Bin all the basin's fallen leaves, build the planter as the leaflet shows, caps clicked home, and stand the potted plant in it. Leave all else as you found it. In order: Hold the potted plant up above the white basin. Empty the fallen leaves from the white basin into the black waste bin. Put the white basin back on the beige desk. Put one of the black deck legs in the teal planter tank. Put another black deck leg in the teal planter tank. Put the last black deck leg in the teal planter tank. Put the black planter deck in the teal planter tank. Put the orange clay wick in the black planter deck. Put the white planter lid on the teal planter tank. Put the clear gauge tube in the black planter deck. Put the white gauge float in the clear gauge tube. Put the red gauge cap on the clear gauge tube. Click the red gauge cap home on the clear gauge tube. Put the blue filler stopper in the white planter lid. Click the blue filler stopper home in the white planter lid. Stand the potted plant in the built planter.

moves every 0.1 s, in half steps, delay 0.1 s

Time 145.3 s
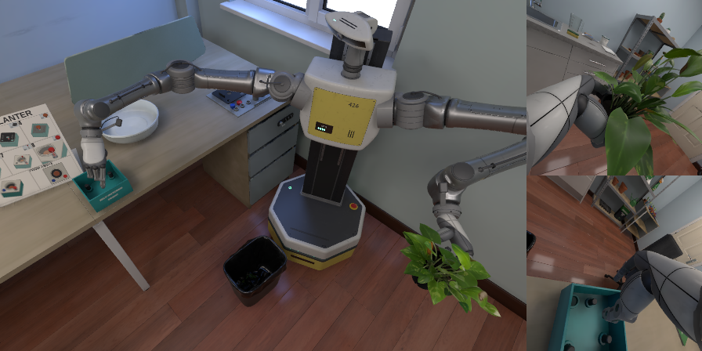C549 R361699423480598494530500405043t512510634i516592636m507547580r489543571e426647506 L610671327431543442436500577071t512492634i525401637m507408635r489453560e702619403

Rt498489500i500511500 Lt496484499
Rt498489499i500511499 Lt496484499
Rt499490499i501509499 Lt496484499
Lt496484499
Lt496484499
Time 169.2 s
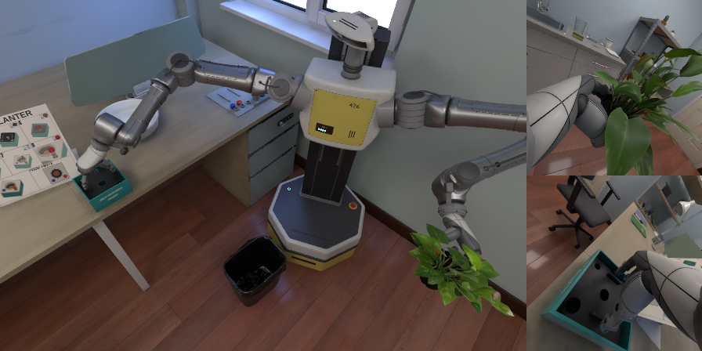C549 R350709431486598514430500429069t509492634i518607636m507548568r489547560e427643512 L615671327433543440433500574071t512491634i525401637m508408635r489453560e705619406

R502480501i499504499m500499506r500499505 Lt496484499
Rm500498508r500499506 Lt496484499
Rm500499508r500499506 Lt496484499
Rm500500506r500499505 Lt496484499
R503496502t500502500i499499500m500501504r500498505 Lt496484499
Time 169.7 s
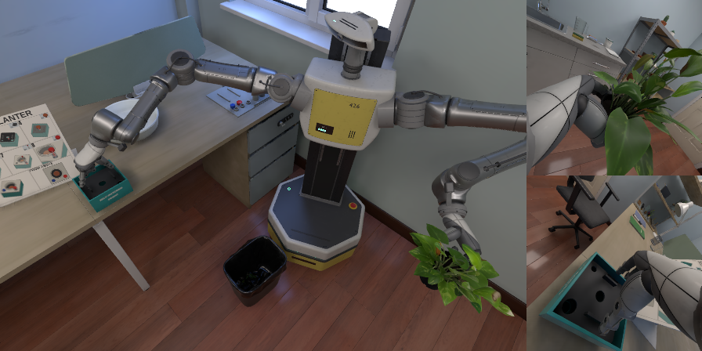C549 R350706431486598515430501429072t509491633i517612634m507546577r489545567e427641512 L615671327433543440433500574071t512491634i525401637m508408635r489453560e705619406

R519494507498504499500t501505500i499496501 Lt496484499
R539490513495508497500t501508500i499493501 Lt496484499
R562484525491514495500t502510500i500490500m500500501 Lt496484499
R583480533489518491500t501511500i500489500 Lt496484499
R597480536487520490500t502511500i501490500 Lt496484499
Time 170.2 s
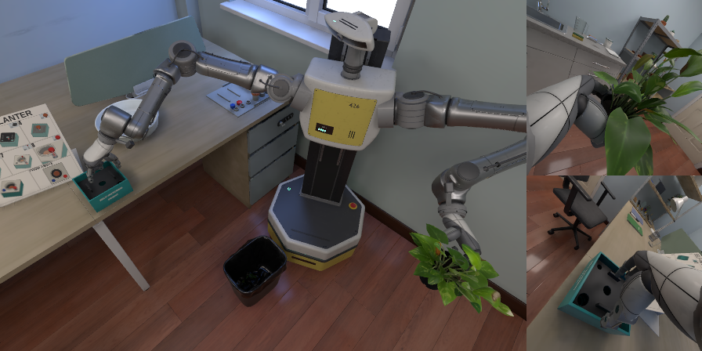C549 R359705434489599511425499434057t511501634i516602635m507547580r489543571e429635518 L615671327433543440433500574071t512491634i525401637m508408635r489453560e705619406

R600480538487520490500t501506500i500495500 Lt496484499
R595482535490518489500t501505500i500495500 Lt496484499
R586484532490518489500t500502500i500498500 Lt496484499
R563486523492514490500t501511500i501490500m500500498r500500498 Lt496484499
R541492517494508494500t500501500i500498500m500500499r500501500 Lt496484499
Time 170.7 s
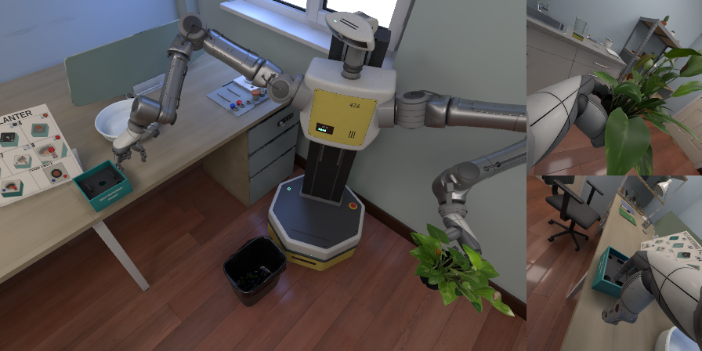C549 R383700442498600502415499448043t512511634i516593635m507547580r489543571e439616529 L615671327433543440433500574071t512491634i525401637m508408635r489453560e705619406

R520496509498504496500t500507500i500493500r500500499 Lt496484499
R509498505t499496500i499503500m500500501r500500501 Lt496484499
Lt496484499
Lt496484499
Lt496484499
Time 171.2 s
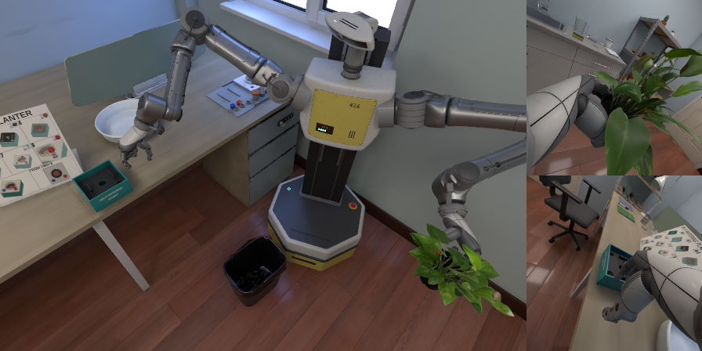C549 R387700443500600500413500450040t512512634i516590636m507547580r489543571e441612531 L615671327433543440433500574071t512491634i525401637m508408635r489453560e705619406

Rt500499500 Lt496484499
Lt496484499
R499500502 Lt496484499
Lt496484499
Lt496484499
Lt496484499
Lt496484499
Lt496484499 B500501498
Lt496484499 B500504493
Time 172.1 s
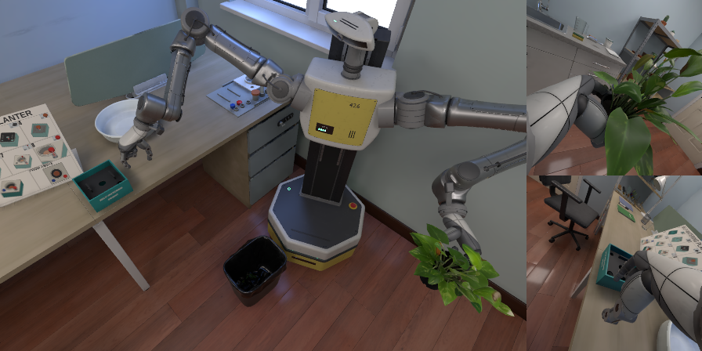C549 R387700443500600500413500450042t512511634i516591636m507547580r489543571e441612531 L615671327433543440433500574071t512491634i525401637m508408635r489453560e705619406

Lt496484499 B501509484
Lt496484499 B502515474
Lt496484499 B503520465
Lt496484499 B503524456
Lt496484499 B504528448
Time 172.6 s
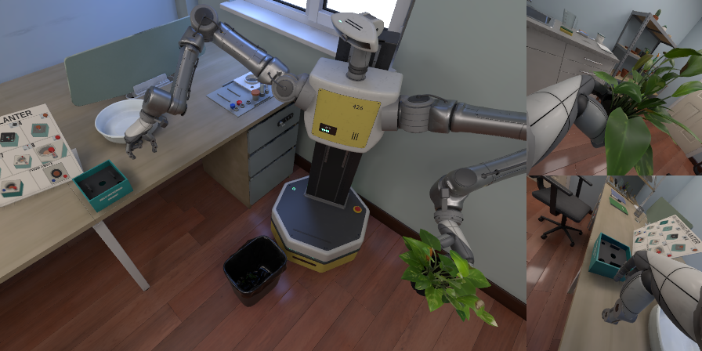C549 R389700457500600500409500458042t512511634i516591636m507547580r489543571e449612539 L606671322428543446440500580071t512491634i525401637m508408635r489453560e703619395

Lt496484499 B505533441
Lt496484499 B505537435
Lt496484499 B506539429
Lt496484499 B507542424
Lt496484499 B508544420
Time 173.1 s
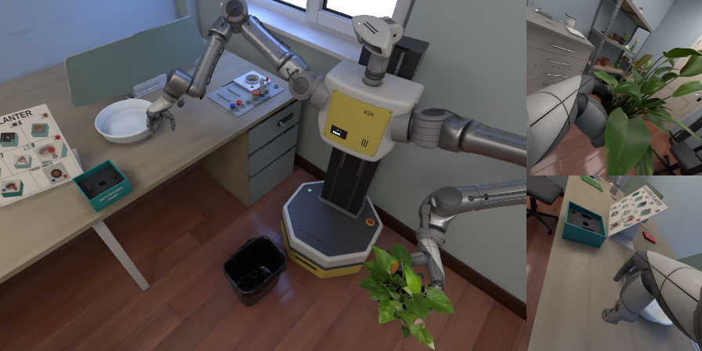C549 R401700495500600500402500480042t512511634i516591636m507547580r489543571e476612559 L580671313417543464460500592071t512491634i525401637m508408635r489453560e692619363

Lt496484499 B508546417
Lt496484499 B508546416
Lt496484499 B507546416
Lt496484499 B508546416
Lt496484499 B508546418
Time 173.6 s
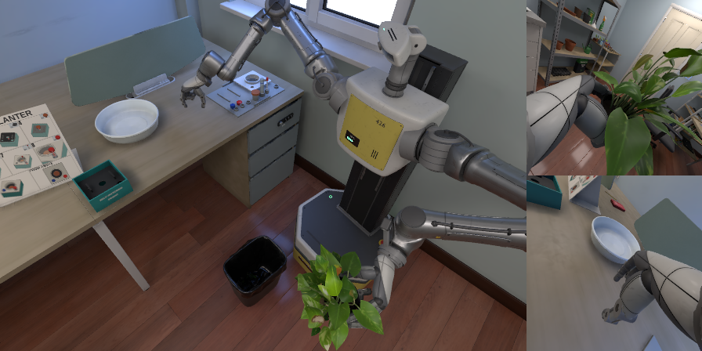C549 R428700537500600500401500510042t512511634i516591636m507547580r489543571e519612575 L545671309410543491490500599071t512491634i525401637m508408635r489453560e667619324

R502498500 Lt496484499 B507544420
Lt496484499 B506542424
Lt496484499 B506539429
Lt496484499 B506536434
Lt496484499 B505532441
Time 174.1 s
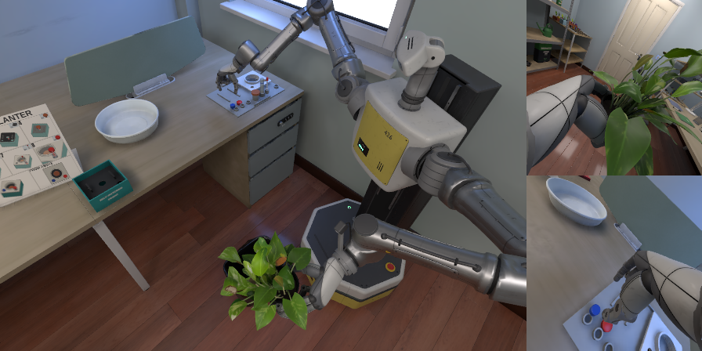C549 R463700567500600500407500538042t512511634i516591636m507547580r489543571e562612579 L513671316411543516518500598071t512491634i525401637m508408635r489453560e633619296

Lt496484499 B504529448
Lt496484499 B503524456
Lt496484499 B503519465
Lt496484499 B502515474
Lt496484499 B501510483
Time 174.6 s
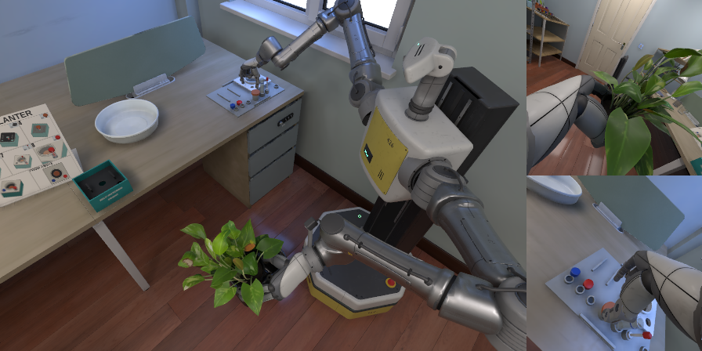C549 R488700580500600500415500552042t512511634i516591636m507547580r489543571e589612575 L495671324415543530534500594071t512491634i525401637m508408635r489453560e608619284

Lt496484499
Lt496484499
Lt496484499
Lt496484499
Lt496484499
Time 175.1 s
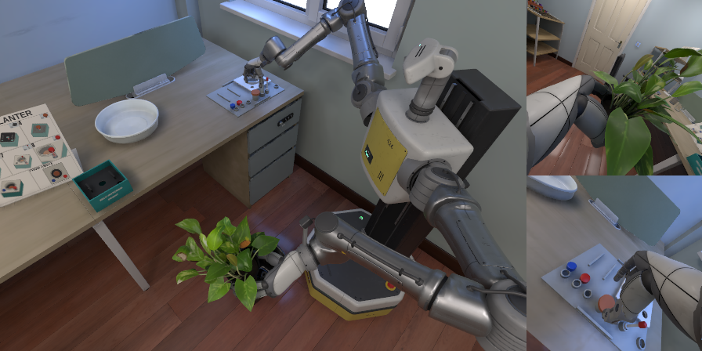C549 R491700581500600500416500554042t512511634i516591636m507547580r489543571e594612573 L492671326416543532536500593071t512491634i525401637m508408635r489453560e604619282

Lt496484499
Lt496484499
Lt496484499
Lt496484499
Lt496484499
Lt496484499
R505498504 Lt496484499
R511498514500502500500 Lt496484499
R516498521500504500500 Lt496484499
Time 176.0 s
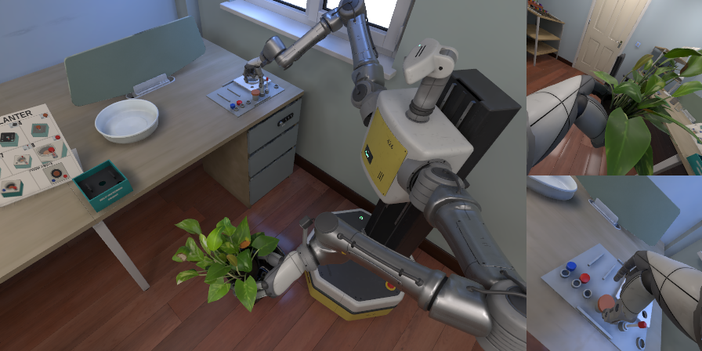C549 R491700582500600500416500554042t512511634i516591636m507547580r489543571e594612573 L492671325416543532535500593071t512491634i525401637m508408635r489453560e604619282

R514496519 Lt496484499
R511496514 Lt496484499
Lt496484499
Lt496484499
Lt496484499
